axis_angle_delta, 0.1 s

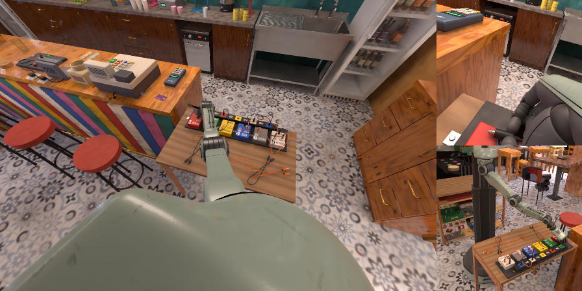R 615 628 46, -16 38 -91, 92 39 0, 0, tips 23 43 128, 25 68 130, 8 53 81, -13 49 72. Base. Head 38 57. Camera 86 43 817, 44 34 -84, 61 -79 0

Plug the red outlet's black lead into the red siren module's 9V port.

position: 0.0 0.0 0.4; thumb: 0.0 0.7 -0.3; index: 0.0 -0.6 -0.2; middle: 0.0 0.0 -0.4; ring: 0.0 0.1 -0.3
base: 0.0 0.0 0.0
head: -0.1 0.0
